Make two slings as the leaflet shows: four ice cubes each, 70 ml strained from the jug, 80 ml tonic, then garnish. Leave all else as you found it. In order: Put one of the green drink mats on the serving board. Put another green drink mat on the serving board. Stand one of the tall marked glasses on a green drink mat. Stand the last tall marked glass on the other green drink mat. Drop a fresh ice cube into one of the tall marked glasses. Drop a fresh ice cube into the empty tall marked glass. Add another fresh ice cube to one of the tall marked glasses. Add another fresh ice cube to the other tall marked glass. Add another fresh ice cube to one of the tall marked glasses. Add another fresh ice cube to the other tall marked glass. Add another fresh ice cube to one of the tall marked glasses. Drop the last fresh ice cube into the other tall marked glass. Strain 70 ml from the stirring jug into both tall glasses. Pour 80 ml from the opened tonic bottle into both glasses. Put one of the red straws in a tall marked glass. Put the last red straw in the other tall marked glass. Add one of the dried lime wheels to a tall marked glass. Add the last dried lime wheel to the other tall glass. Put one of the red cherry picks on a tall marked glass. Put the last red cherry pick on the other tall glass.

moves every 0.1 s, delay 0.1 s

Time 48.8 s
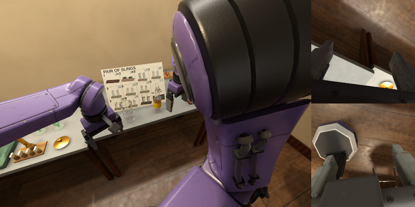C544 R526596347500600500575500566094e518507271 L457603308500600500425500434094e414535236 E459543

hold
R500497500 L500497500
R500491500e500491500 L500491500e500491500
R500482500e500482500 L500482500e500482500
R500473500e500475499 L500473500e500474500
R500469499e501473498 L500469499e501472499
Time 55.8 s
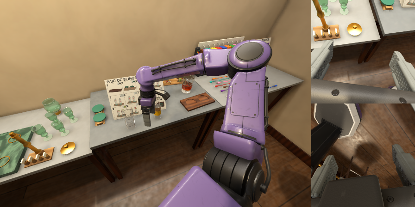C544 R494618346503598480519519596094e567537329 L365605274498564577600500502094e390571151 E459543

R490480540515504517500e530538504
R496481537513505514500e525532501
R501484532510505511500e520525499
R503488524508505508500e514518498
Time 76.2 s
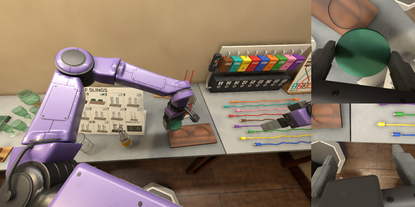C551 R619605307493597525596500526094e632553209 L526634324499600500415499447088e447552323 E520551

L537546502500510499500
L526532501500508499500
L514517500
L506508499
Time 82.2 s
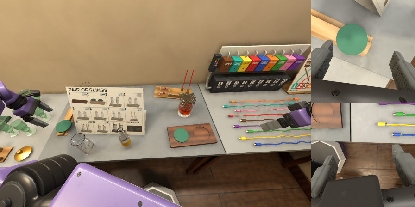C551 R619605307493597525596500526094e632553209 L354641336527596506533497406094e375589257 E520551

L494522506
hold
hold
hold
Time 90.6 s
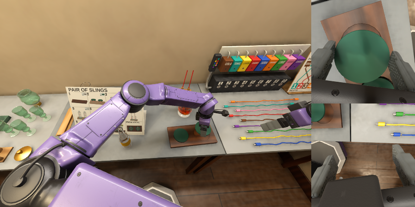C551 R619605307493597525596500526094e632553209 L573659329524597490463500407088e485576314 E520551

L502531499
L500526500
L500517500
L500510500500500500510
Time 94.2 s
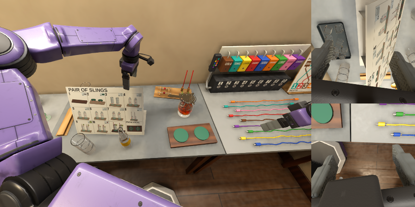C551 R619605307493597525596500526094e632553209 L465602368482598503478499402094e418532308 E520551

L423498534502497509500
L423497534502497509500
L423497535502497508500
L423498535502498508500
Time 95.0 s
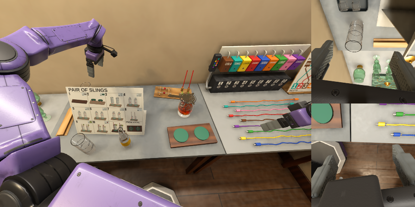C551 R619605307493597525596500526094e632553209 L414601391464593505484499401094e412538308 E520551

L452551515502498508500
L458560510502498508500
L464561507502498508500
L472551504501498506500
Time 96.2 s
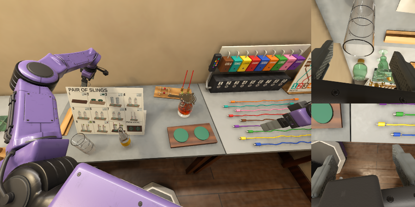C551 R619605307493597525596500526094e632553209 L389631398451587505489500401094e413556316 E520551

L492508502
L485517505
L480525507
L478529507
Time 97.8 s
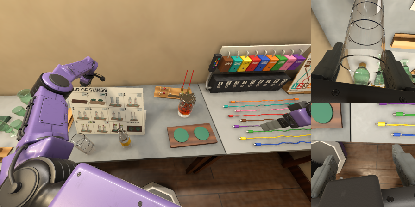C551 R619605307493597525596500526094e632553209 L379645401450587505489500401064e416569319 E520551

L500500500500500500490
hold
hold
hold
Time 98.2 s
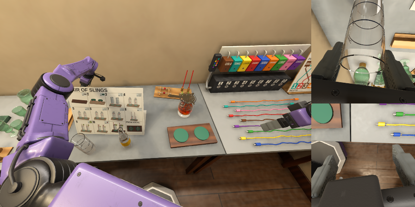C551 R619605307493597525596500526094e632553209 L379645401450587505489500401064e416569319 E520551

hold
L500495500
L501488500
L505471503501504500500
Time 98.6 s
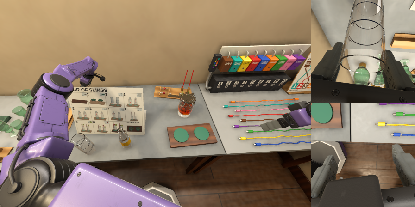C551 R619605307493597525596500526094e632553209 L379644401450587505489500401064e416568319 E520551

L510454506501508500500
L515437509501514500500
L520428511500517500500
L525425513500520500500
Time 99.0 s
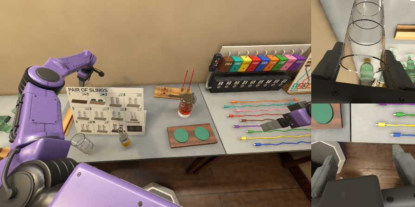C551 R619605307493597525596500526094e632553209 L382632402451587510481500402064e413560317 E520551

L529428514500521500500
L538438513500522501500
L549450511500521501500
L563465509500521500500
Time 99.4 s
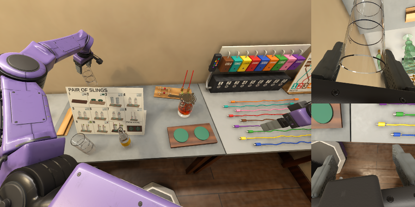C551 R619605307493597525596500526094e632553209 L391608407455587521458500409064e412548312 E520551

L573476507500521500500
L579484505500522500500
L582486504501522500500
L583488504500522500500
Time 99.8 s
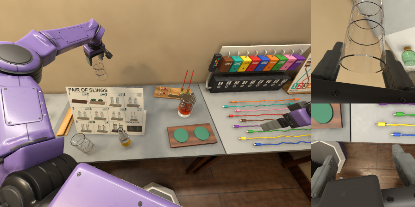C551 R619605307493597525596500526094e632553209 L414598410461586532436500423064e416541312 E520551

L583487504500521500500
L583488504500521500500
L583488504500521500500
L583489503500522500500
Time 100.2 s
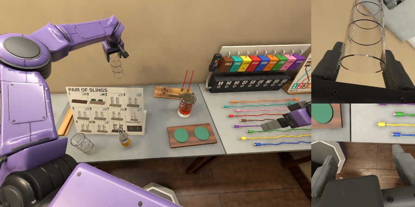C551 R619605307493597525596500526094e632553209 L443594412470586541419500442064e424538314 E520551

L583488503500522500500
L582489501500522499500
L580489496500521499500
L576490486500521500500
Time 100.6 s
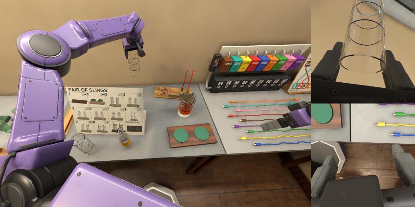C551 R619605307493597525596500526094e632553209 L471591413482586547407499464064e436538317 E520551

L571492474501522500500
L565493460501522500500
L560495448500522500500e498481489
L557496441500521500500e498481488
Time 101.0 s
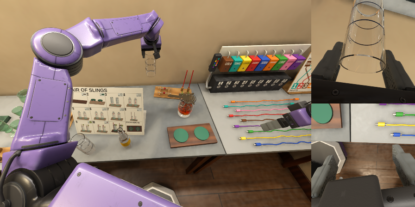C551 R619605307493597525596500526094e632553209 L499588404496586551400499492064e443534315 E520551

L556497438499521500500e499483489
L556498438499521500500e502487491
L556498438499521500500e505488492
L555498438500521500500e509490493
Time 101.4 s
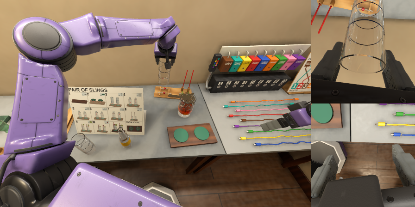C551 R619605307493597525596500526094e632553209 L516587386507586550401499515064e443530313 E520551

L555497437500522500500e513491493
L555497437500522500500
L555498437499522500500
L555500438499521500500
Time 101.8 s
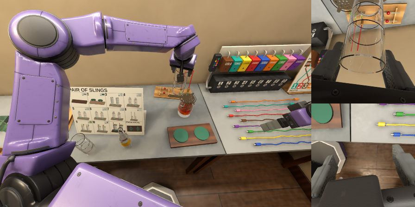C551 R619605307493597525596500526094e632553209 L535587365519586547408499539064e447527310 E520551

L554504441499521500500
L549516448500521500500
L543530456500522499500
L536547467500522499500
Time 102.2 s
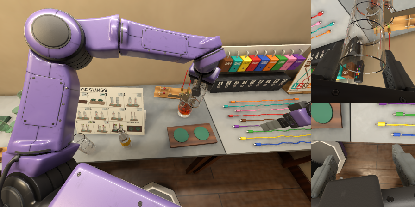C551 R619605307493597525596500526094e632553209 L554588345530587540421499561064e456527309 E520551

L531560476500522500500
L527570481499521500500
L526574484499521500500
L524574485499520500500
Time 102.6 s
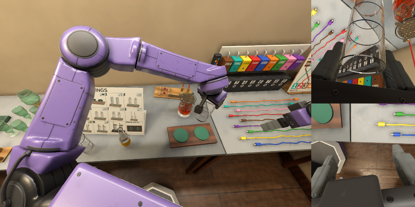C551 R619605307493597525596500526094e632553209 L567610335540587530441499581064e466539315 E520551

L520570487500517500500
L513559490500512500500
L507545494500507500500
L502529498
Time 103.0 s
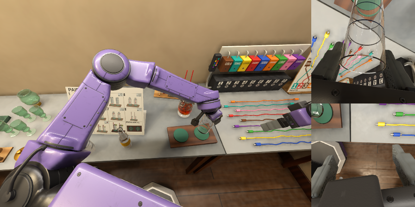C551 R619605307493597525596500526094e632553209 L574631330545587522457500590064e472550317 E520551

L500517499
L499507501
hold
hold
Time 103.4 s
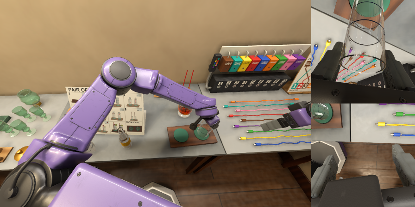C551 R619605307493597525596500526094e632553209 L575638330546587521459500591064e474555318 E520551

hold
L498503501500501501524
hold
hold
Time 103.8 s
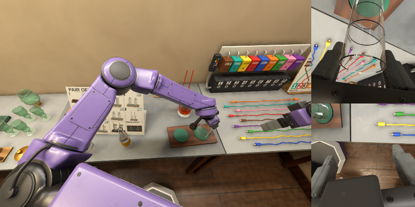C551 R619605307493597525596500526094e632553210 L575639330546587520460500592076e474555318 E520551

hold
hold
L499500500
hold
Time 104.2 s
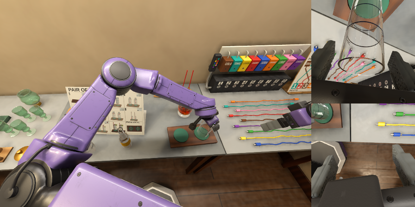C551 R619605307493597525596500526094e632553209 L574639330545587520460499592088e474555318 E520551

hold
L497495499
L494489497
L489477495
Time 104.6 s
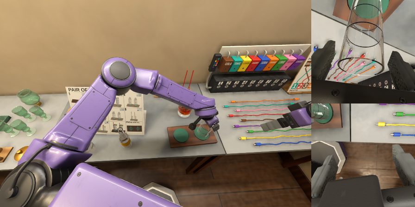C551 R619605307493597525596500526094e632553209 L574639330545587520460499592088e474555318 E520551

L483469491499498500506
L476462489499492502500
L468462485498484505500e485460489
L456469486498474510500e489456483
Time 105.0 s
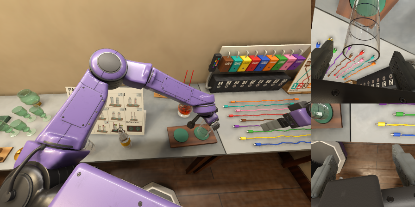C551 R619605307493597525596500526094e632553209 L569630328545587521458500591094e468547318 E520551

L444478488497465513500
L430488495498459514500
L420495501499456513500
L413500506500455513500
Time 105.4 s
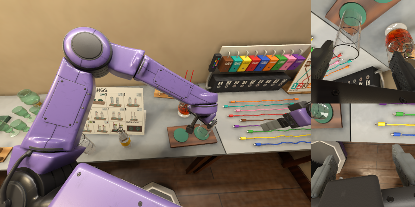C551 R619605307493597525596500526094e632553210 L552621324524592531429495570094e463533313 E520551

L410501507501454512500
L410501506502454512500
L411501505503454511500
L412501504505455511500
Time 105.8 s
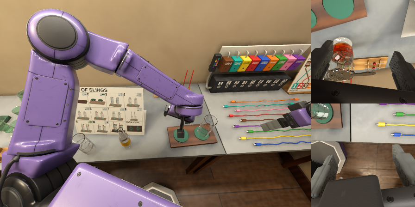C551 R619605307493597525596500526094e632553209 L522621326494593536404484525094e455525309 E520551

L411500504506455510500
L411500503507455511500e475489490
L412499502508455510500e474490490
L412499502510455511500
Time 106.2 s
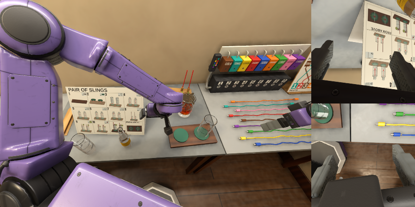C551 R619605307493597525596500526094e632553209 L492621327466589531407474473094e445522306 E520551

L413499501511455511500
L413499501512456512500
L415499501512456512500
L417502498513457513500
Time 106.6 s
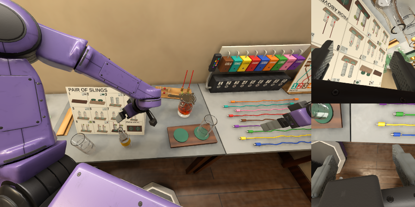C551 R619605307493597525596500526094e632553209 L459621328441579514443471423094e432519302 E520551

L422507493513457514500
L430517483514458515500
L439527474514459515500
L449537465514460516500
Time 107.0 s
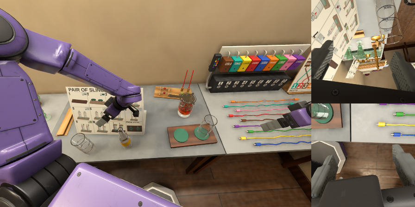C551 R619605307493597525596500526094e632553209 L436623326429570494485478404094e427521302 E520551

L459542460514463515500
L470537465511471513500
L480527474508480509500
L489515486504489505500
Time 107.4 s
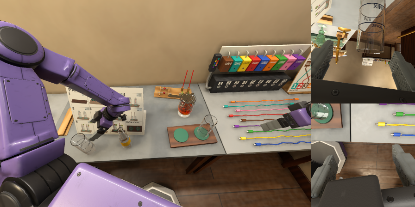C551 R619605307493597525596500526094e632553209 L420637312425559470534496406094e423534310 E520551

L496506493
hold
hold
hold
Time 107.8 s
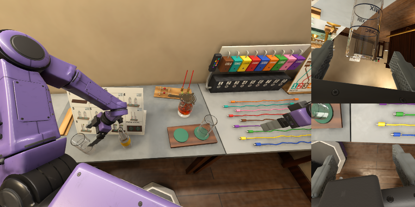C551 R619605307493597525596500526094e632553209 L418640310425557467540499409094e422535311 E520551

hold
L495503498
L489506495
L478512489
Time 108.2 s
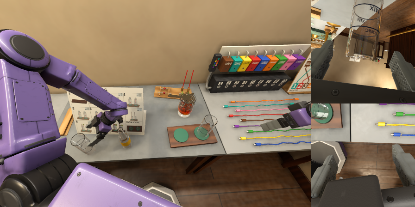C551 R619605307493597525596500526094e632553209 L418640310425558467540499408094e422535311 E520551

L469516485501500501500
L467519483
L470518485
L478514489
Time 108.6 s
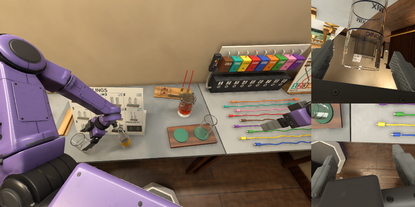C551 R619605307493597525596500526094e632553209 L409645305425557467540500408094e417538311 E520551

L486509494
hold
hold
hold
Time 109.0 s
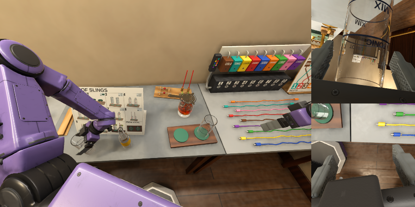C551 R619605307493597525596500526094e632553209 L403649302425557467540500408094e415540311 E520551

L500500500500500500460
L500500500500500500460
L500500500500500500460
L500500499500500500490
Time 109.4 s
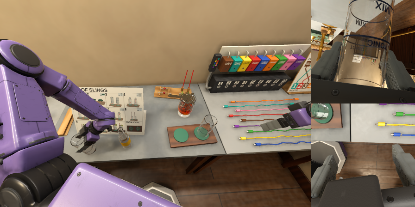C551 R619605307493597525596500526094e632553209 L403649302425557467540500408068e415540311 E520551

L500500499500500500490
L500500499500500500490
hold
hold
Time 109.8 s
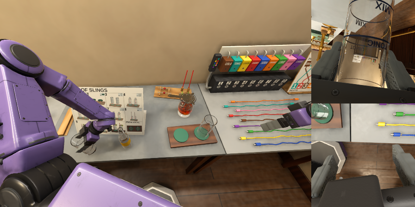C551 R619605307493597525596500526094e632553209 L403649302425557467540500408068e415540311 E520551

hold
hold
hold
L500500500500500500526
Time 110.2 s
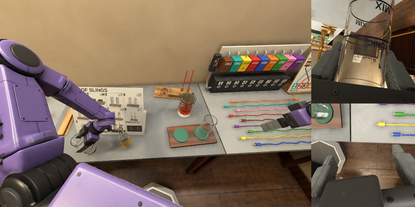C551 R619605307493597525596500526094e632553209 L403649302425557467540500408068e415540311 E520551

hold
hold
hold
hold
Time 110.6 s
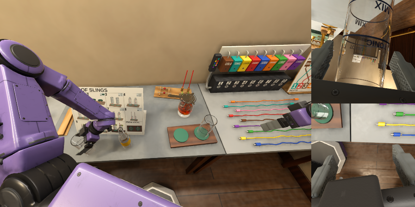C551 R619605307493597525596500526094e632553209 L403649302425557467540500408094e415540311 E520551

L503497501
L507494503
L515488506
L521484509
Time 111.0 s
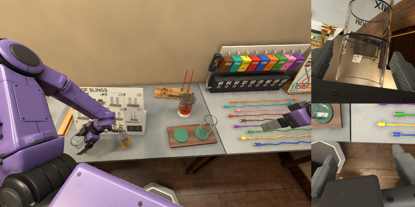C551 R619605307493597525596500526094e632553209 L404648303425557467540500408094e415539311 E520551

L525481511
L525481511
L520485509
L514490506
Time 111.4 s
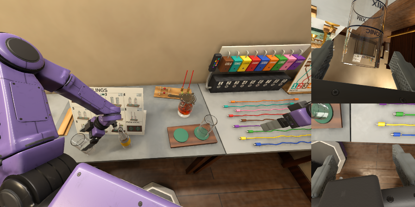C551 R619605307493597525596500526094e632553209 L413642307425557467540501408094e419535310 E520551

L507495503
hold
hold
hold
